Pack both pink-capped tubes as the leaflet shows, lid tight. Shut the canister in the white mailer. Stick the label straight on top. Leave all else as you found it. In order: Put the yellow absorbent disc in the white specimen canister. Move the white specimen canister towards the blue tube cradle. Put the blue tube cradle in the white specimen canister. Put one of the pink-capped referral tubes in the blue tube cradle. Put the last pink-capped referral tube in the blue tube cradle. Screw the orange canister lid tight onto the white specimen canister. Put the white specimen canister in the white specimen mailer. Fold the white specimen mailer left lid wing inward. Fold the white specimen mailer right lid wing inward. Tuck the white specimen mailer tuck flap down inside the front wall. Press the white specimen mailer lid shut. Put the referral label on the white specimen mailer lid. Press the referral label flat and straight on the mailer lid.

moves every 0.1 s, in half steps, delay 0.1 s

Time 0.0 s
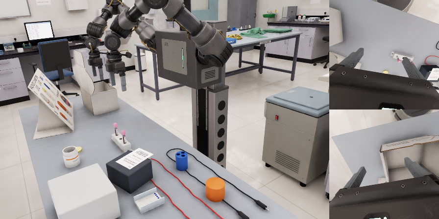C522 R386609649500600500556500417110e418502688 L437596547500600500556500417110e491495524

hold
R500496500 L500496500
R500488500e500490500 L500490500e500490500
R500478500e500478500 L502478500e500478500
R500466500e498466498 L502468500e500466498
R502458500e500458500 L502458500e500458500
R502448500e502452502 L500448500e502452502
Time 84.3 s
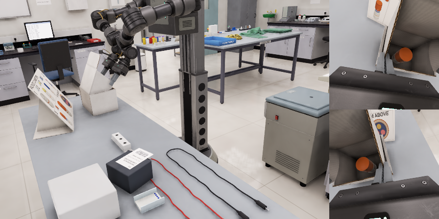C522 R388611648438569463450502587002e389528704 L412611608439569461445499584002e459527585

R503508504
hold
R500500500
R500500500500500500500
hold
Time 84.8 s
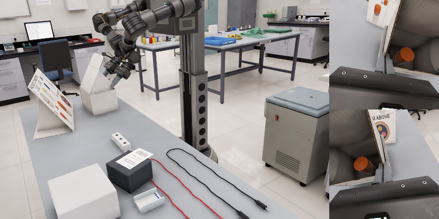C522 R388613648435565461449501586002e389530703 L413613608436565460446499584002e459529586

hold
R500500500500500500540
R500500500500500500540
R500500500500500500540
R500500500500500500536
hold
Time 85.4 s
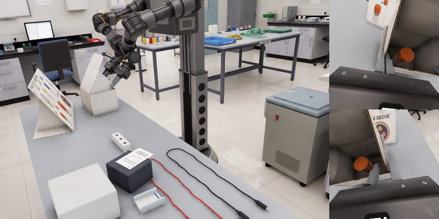C522 R388613648435565461449501586042e389530704 L413613608436565460446499584002e459529586

hold
R500492500500498500500
R501460498500480500500e472438519
R506422497497464496500e455384546
R524394493485478478500e454380559
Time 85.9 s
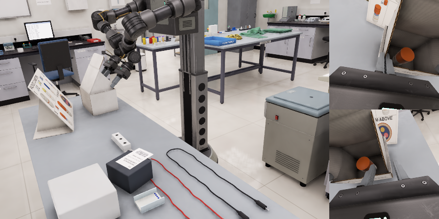C522 R388606648441565453439502579050e385519707 L413613608436565460447499585002e459529586

R549386486473504458500e469408545
R561382476466522445500e486420529
R559382471469526444500e494418519 L501500498500500500500
R547382468472528442500e493418535
R529386468473528440500e489428549
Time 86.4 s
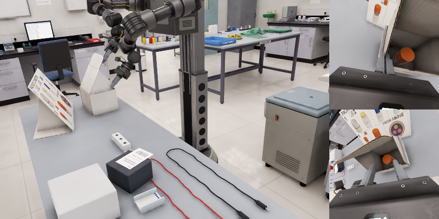C522 R401577643463572442460544580050e381498716 L413613608436565460446499584002e459529586

R506388464475532437500
R485394460478534431500
R463404455482534429500
R448418449485536426500
R445450445490536426500
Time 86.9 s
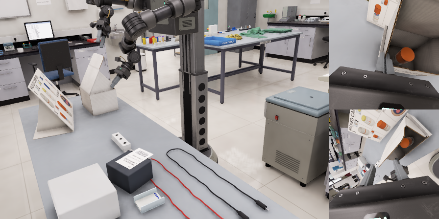C522 R396552632489576436517565574050e377489731 L413613608436566460446499584002e459529586

R450486446493536425500
R459532446497536426500
R465566447503536424500
R473590449507536424500
R481594456509534430500
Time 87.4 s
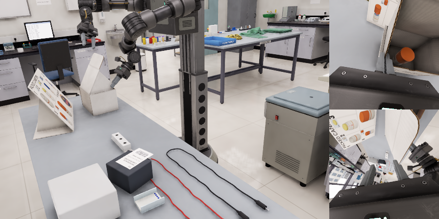C522 R386560619518574435574533558050e377506726 L413613608436566460446499584002e459529586

R503578479507522454500e508564473
R523556503 L502500501
R535534519
R535526524
R529526518
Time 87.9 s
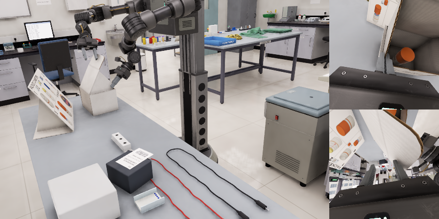C522 R390574619527571435584516551049e378517726 L413613608436565460446499584002e459530586

R525534513
R518544510
R511548508
R503548504
R496546500
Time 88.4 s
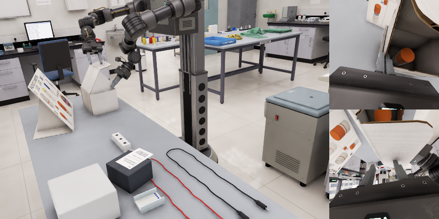C522 R394583621527571434584515551050e378524728 L413613608436565460447499585002e459529585

R491540495
R489534494502500501500
R486530492505500496500
R486528492508500489500
R486528492510500485500
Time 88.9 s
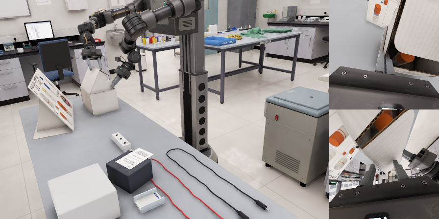C522 R392590619530571437585510552050e380527724 L413613608436566460446499584002e459529585

R489524494510500485500
R493518496
hold
hold
hold
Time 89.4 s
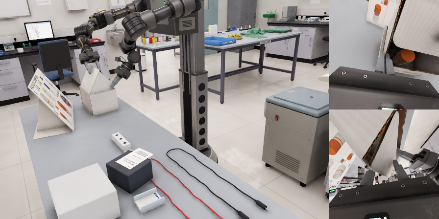C522 R391593619536571440585502552050e381528720 L413613608436566460446499584002e459529586

R498502499502500501500 L500500500500500500528
hold
hold
hold
L500496500502502501500
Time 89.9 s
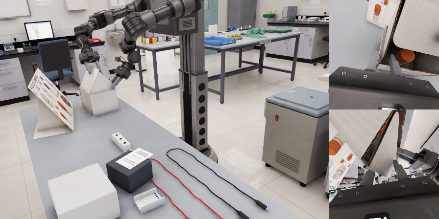C522 R391593619536572440585501552050e381527719 L413613608436566460446499584030e459529586

L503476495500516500500
L506454489500530500500e534414434
L510444481500536500500e552392412
L522456469501530498500e568410412
L530468457501526498500e583434413
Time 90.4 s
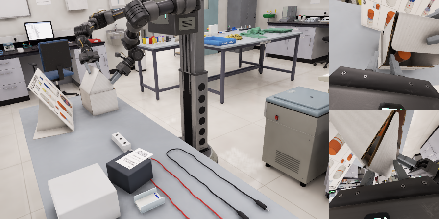C522 R391593619536572440585501552051e382527719 L415604604429566473465500593030e468512571

R500502500499500502500e498502499 L534478450504520502500e600470413
R504506502496500507500e496504512 L545484429510504507500e646522402
R509512505492500514500e493508526 L561492408518484512500e691570399
R518522510488500523500 L574502392524468518500e716600417
R523526512485500528500 L574506388527460521500e709598450
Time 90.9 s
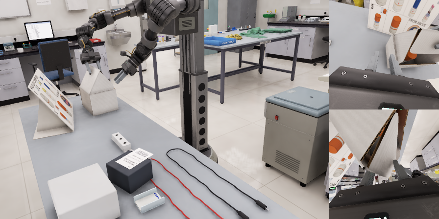C522 R392595619530571437585511552051e380529724 L428601586426563478462488592030e505519549

R524532515481500531500 L574508388529458522500e688578477
R521536516479500534500 L574510388530456525500
R519538515479500534500 L573510391529458527500
R518540512479500534500 L574512390529458527500
R515540510480500532500 L573510391529460527500
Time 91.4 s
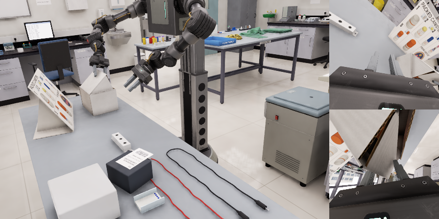C522 R397603623510565425577543547051e381540735 L446604559424555465438457566030e541530546

R513538509483500527500 L574510392529460530500e572490505
R511526508499500502500 L574512392529462530500e562488507
R511514508517500473500 L573512394528462531500e551490507
R509504505529500454500 L572512393530464532500
R509508505532498449500 L573512394529464534500
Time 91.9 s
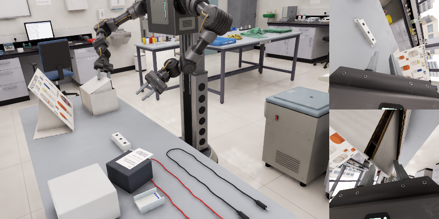C522 R400608625513567427579537548052e382543735 L465606532424546453438427529030e556527547

R505508503533500447500 L573512394529466534500
R505512503532500449500 L572510396528466536500
R504514502526500460500 L572510396528468536500
R503520504518500471500 L573510399527470538500
R502520501512500482500 L563508414523474533500e498514504
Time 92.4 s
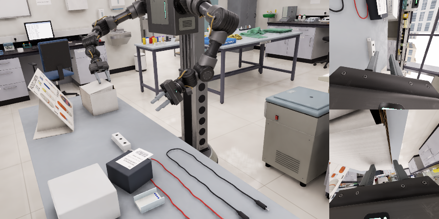C522 R401611625540572443585494552050e384539723 L483609505426535442461408493030e562529550

R502518501509500487500 L552506430520478527500
R500514500 L533502452513486518500
R499512502502500496500 L520504472508492511500
R500508500 L507500488
hold
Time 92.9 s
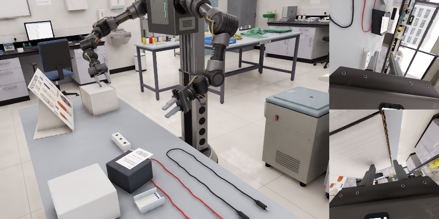C522 R402615625545571446584486552050e386540719 L492610494428531438477405480030e562532550

R500502500 L500500500500498500500
hold
hold
R501468503
R501438510e478462524
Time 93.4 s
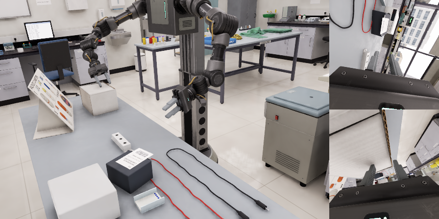C522 R402613625545571446584486552050e385540720 L492610494428531437477405480030e561532550

R504424530
R511438556
R515448577
R516452584
R514460578
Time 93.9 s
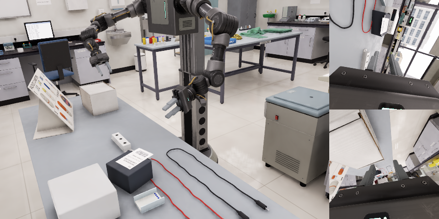C522 R404598639544571446585486551050e378532737 L492610494428531437477405480030e561532550

R513466564
R510476544 L500500500
R506486526
R502494513
hold
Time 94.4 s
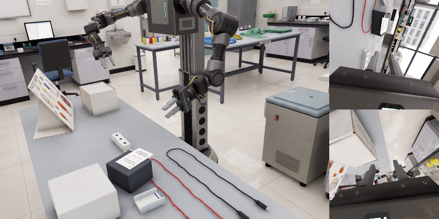C522 R406592650545571446585486551050e377530748 L492610494428531437477405480030e562532550

hold
hold
B503500501
B513500505
B528500511
B543501518
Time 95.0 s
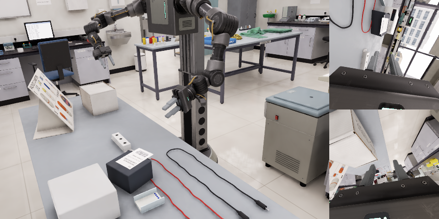C522 R405592648545571446584487552050e372530744 L491609493429530437477405480030e559532548

B553501522
R493504492 L494506494 B561501524
B563501524
L504498500 B562502526
B557501524
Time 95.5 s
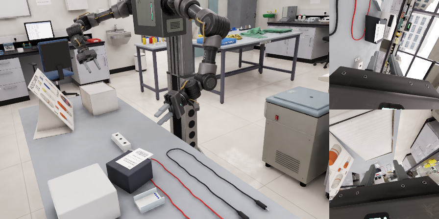C522 R384592623549571450580486559050e344530715 L483610475434531431479405478030e547532536

B548501518
R500500503 L499500502 B536501513
L500498503 B521500509
hold
hold
